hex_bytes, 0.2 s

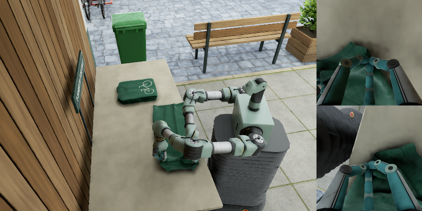R 206 1302 954, 19 98 1, -98 19 -4, 0, tips 0 -6 142, 8 0 143, -7 2 143. L -30 1245 919, -1 97 -25, -99 -5 -16, 0, tips 0 7 144, 9 -4 144, -7 -2 143. Base. Camera 2117, -2 65 76, 100 4 0

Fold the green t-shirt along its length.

8047EF7957CE85B7EED89800800800800800800800800800800800800800800800DA6800800800800800800800800800800800800
